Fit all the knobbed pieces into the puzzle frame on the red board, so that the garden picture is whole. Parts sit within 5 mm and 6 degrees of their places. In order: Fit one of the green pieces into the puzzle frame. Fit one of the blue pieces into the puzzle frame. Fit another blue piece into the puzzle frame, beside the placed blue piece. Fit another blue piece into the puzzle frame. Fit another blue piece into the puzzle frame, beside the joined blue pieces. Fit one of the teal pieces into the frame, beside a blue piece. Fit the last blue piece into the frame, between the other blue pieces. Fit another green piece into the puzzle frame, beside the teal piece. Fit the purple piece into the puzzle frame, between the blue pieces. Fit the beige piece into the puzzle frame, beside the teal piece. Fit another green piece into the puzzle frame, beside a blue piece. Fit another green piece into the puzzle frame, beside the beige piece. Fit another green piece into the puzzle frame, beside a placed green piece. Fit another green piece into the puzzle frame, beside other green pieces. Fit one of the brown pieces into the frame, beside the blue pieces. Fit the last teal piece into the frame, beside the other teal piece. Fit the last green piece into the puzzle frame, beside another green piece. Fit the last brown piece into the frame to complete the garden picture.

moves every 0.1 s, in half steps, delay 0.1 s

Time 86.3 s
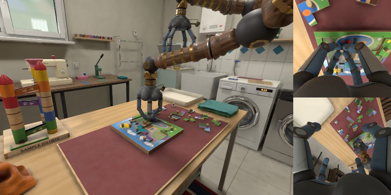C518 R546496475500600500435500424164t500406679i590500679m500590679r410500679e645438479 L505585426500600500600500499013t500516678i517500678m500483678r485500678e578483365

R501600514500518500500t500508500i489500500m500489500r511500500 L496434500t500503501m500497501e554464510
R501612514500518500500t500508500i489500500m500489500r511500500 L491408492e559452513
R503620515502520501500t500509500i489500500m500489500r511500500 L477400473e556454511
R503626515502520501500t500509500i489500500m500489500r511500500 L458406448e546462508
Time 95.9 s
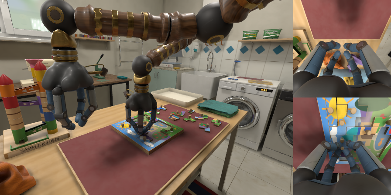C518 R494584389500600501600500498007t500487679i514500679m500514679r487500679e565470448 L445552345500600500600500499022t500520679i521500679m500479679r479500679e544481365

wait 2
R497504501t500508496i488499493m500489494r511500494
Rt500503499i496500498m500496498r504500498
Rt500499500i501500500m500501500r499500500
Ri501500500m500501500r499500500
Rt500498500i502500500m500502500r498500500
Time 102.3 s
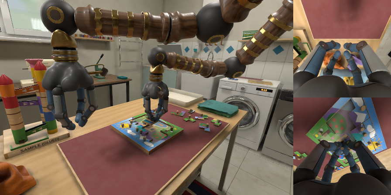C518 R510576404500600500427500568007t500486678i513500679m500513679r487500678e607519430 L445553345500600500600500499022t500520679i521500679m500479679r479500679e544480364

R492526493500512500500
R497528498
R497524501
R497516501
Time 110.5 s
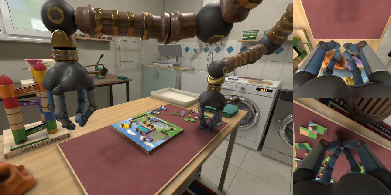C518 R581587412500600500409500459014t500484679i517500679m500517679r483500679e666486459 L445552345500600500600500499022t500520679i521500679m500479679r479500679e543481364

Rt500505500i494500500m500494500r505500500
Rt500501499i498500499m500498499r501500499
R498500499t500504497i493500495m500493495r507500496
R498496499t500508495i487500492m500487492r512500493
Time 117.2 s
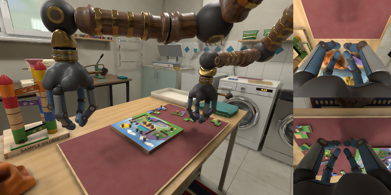C518 R570577409499600501400499502021t500480678i521500679m500520679r480500678e657496454 L445552345500600500600500499022t500520679i521500679m500479679r479500679e543481364

R611502560
R609504556
R590510548
R568518537e577430487
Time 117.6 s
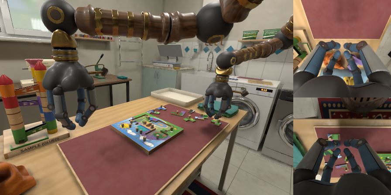C518 R595577422499600501400499502021t500480678i521500679m500520679r480500678e683478455 L445552346500600500600500499022t500520679i521500679m500479679r479500679e543481364

R540526523e536440505
R516534512e512466507
R501534505e512492495
R499530502
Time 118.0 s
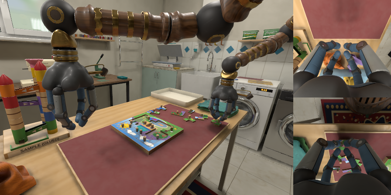C518 R603583426500600500400500501021t500480678i521500679m500520679r480500678e689469456 L445553345500600500600500499022t500520679i521500679m500479679r479500679e543480364

R500522500
R497512501
R497506501
hold
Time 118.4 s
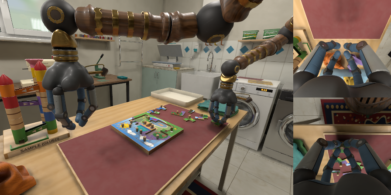C518 R603587426500600500400500501021t500480678i521500679m500520679r480500678e689471455 L445552345500600500600500499022t500520679i521500679m500479679r479500679e543480364

hold
R496504502i499500500m500499500
R495504504t500504500i495500500m500495500r504500500
hold
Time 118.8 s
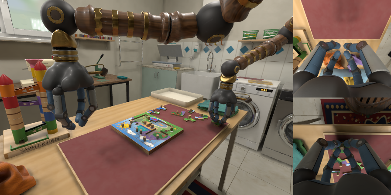C518 R603587427500600501400500501021t500480678i521500679m500520679r480500678e688471455 L445553345500600500600500499022t500520679i521500679m500479679r479500679e543480364

Ri495500500m500495500r504500500
Rt500504501i495500500m500495500r505500500
Ri495500500m500495500
R497500501t500505500i494500500m500494500r505500500
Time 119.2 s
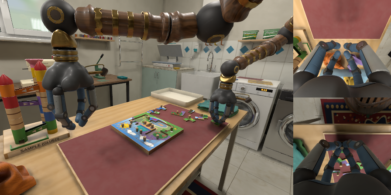C518 R603587427500600501400500501011t500484679i515500679m500514679r485500679e688471456 L445552345500600500600500499022t500520679i521500679m500479679r479500679e543480364

R497494501t500503498i496500498m500496498r503500498
R498478499t500506496i491500494m500490494r509500495
R497464501500498500500t500510493i486500490m500485490r514500491
R488456497500494500500t500511494i485500491m500484490r515500491
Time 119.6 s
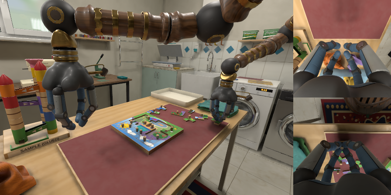C518 R603583427500600501400500501008t500486679i514500679m500513680r486500679e689470456 L445553346500600500600500499022t500520679i521500679m500479679r479500679e543480364

R473456494498486499500
R441468487499468497500r514500492
R409484482501452498500m500485491e414500545
R383496474500438500500e409546521
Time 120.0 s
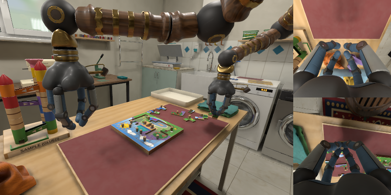C518 R594575424500600500401500483007t500486679i513500679m500513679r486500678e681465462 L445552345500600500600500499022t500520679i521500679m500479679r479500679e543480364

R369502470500430500500e419586492
R364502467500426500500e418604473
R364502467502424501500e414604464
R364504467502426501500e409600457
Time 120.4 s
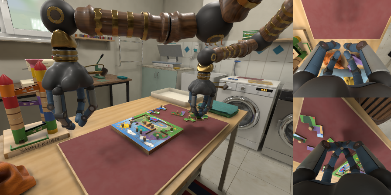C518 R562574417500600500429500429007t500486679i513500679m500513679r486500678e651488462 L445553345500600500600500499022t500520679i521500679m500479679r479500679e543480364

R363504469502426501500e407592449
R365504470502426501500e407582441
R373506472502432501500e409562445
R396512477502444504500e420518479
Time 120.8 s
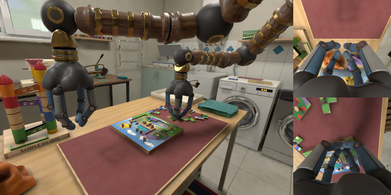C518 R537574411501600499472499404007t500486679i513500679m500513679r486500678e632502453 L445553345500600500600500499022t500520679i521500679m500479679r479500679e544481364

R424518484502458504500e439486506
R455524495502476504500
R479528500501492503500
R494526503
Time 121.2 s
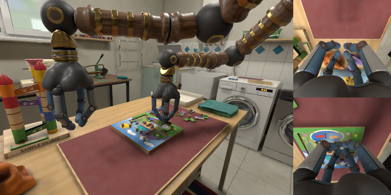C518 R523578407501600500498500400007t500486679i513500679m500513679r486500678e615504450 L445553346500600500600500499022t500520679i521500679m500479679r479500679e544481365

R496522502
R497516501
R496510500
hold
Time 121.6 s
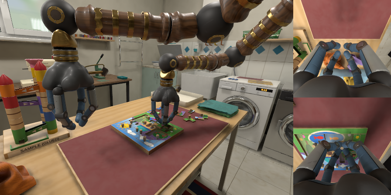C518 R523582408500600500498500400007t500486679i513500679m500513679r486500678e615505449 L445552345500600500600500499022t500520679i521500679m500479679r479500679e544481364

R497504501
hold
hold
hold
R497504498
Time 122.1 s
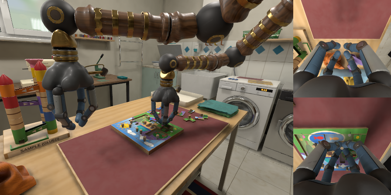C518 R523582408500600500498500400007t500486679i513500679m500513679r486500678e615505449 L445552345500600500600500499022t500520679i521500679m500479679r479500679e544481364

hold
R497506498
R498506499
R498508499
R497510501
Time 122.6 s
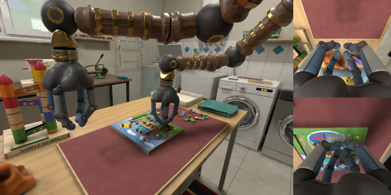C518 R523582407500600500498500400007t500486679i513500679m500513679r486500678e615505449 L445553345500600500600500499022t500520679i521500679m500479679r479500679e544481364

R496512500
R497512498
R497512498
R497512498
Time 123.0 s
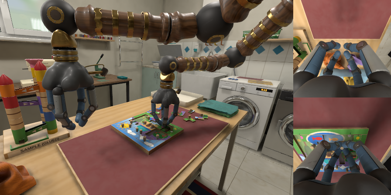C518 R523584407500600500498500400007t500486679i513500679m500513679r486500678e615505448 L445552345500600500600500499022t500520679i521500679m500479679r479500679e544481364

R497510498
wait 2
Rt500506497i492500496m500491495r507500496
R496504500t500501500i499500500m500499500r501500500
Rt500499500i501500500m500501500r499500500
Rt500499500i501500500m500501500r498500500
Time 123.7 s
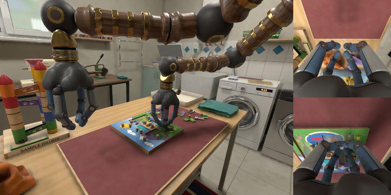C518 R523585407500600500498500400010t500484680i515500679m500514680r485500679e615506448 L445553345500600500600500499022t500520679i521500679m500479679r479500679e544481364

Rt500498499i502500499m500502499r498500499
R497502501t500497499i502500499m500503499r497500499
R497496501t500494499i506500499m500507499r495500500
R497488501t500496500i505500500m500506500
R499478502r497500501
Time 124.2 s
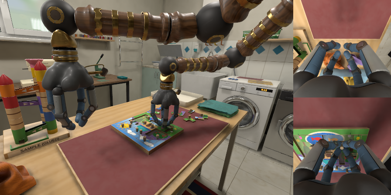C518 R523584407500600500498500400019t500480678i518500678m500518678r481500678e615505448 L445553345500600500600500499022t500520679i521500679m500479679r479500679e544481364

R502472504501506498500
R515476513501524498500
R530484524500542500500
R550494538500562500500t500501500
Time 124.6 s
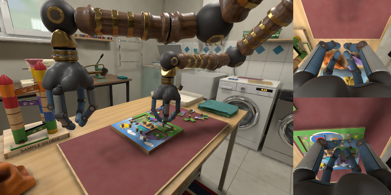C518 R525578409500600501490501401023t500479679i521500678m500521679r480500679e618505449 L445553345500600500600500499022t500520679i521500679m500479679r479500679e544481364

R564500549500580500500
R571502553500590500500
R572502555499592497500
R572504555499592497500
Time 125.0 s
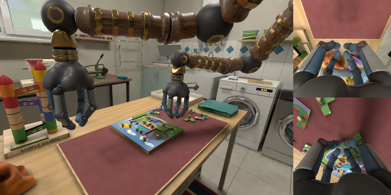C518 R541577420499600500430499428022t500480679i521500678m500521679r479500679e643515439 L445552346500600500600500499022t500520679i521500679m500479679r479500679e544480364

R572504555501594498500
R570504554501592498500e594498474
R567506552501586498500e588460519
R556514544499570497500e577450531
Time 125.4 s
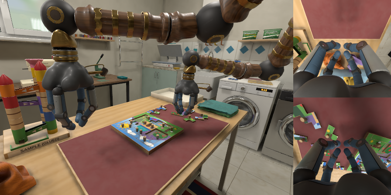C518 R555577431499600500401499483022t500480679i521500678m500521679r479500679e656518432 L445552345500600500600500499022t500520679i521500679m500479679r479500679e543481364

R539522532499552497500e561458522
R519530518499530497500e543478506
R505534507e532494493
R499534502500502500500e525498489
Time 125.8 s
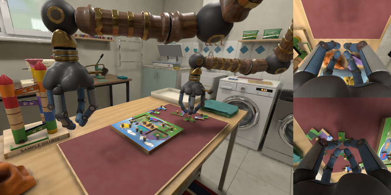C518 R565581438500600500403500524022t500480679i521500678m500521679r479500679e665511437 L445552346500600500600500499022t500520679i521500679m500479679r479500679e543480364

R497528501
R497518501
R497510501
hold
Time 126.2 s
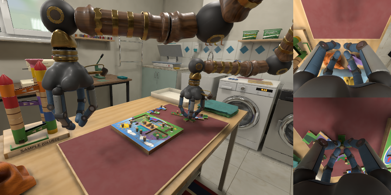C518 R565587438500600500403500525022t500480679i521500678m500521679r479500679e666511436 L445553345500600500600500499022t500520679i521500679m500479679r479500679e543480364

hold
hold
R496504502t500505500i496500500m500495500r505500500
R498506503
Rt500505500i495500500m500495500r505500500
